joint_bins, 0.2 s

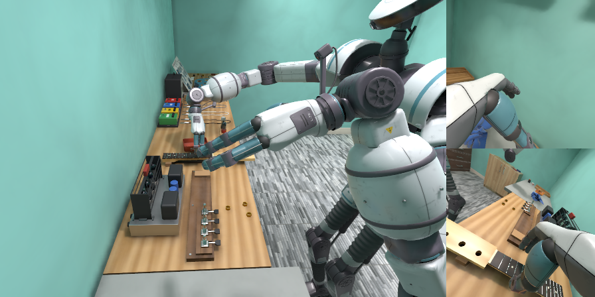R joints 73 67 -69 87 114 -66 -75, 641 -421 95, -1 0 -100, 14 99 0, 73, tips 21 11 153, 30 104 155, 6 104 154. L joints 51 40 2 133 36 -94 90, 660 298 506, 60 -57 -56, -71 -70 -5, 119, tips 21 14 152, 30 -130 154, 6 -130 154. Torso joints 524. Base. Camera 764 724 738, -18 -85 -49, -98 19 3

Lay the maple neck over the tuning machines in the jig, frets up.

125 129 128 130 128 131 127 147 128 131 128 128 125 128 128 125 128 128 128 128 128 128 128 128 255 128 128 128 128 128 128 128 128 128 128 128 128 128
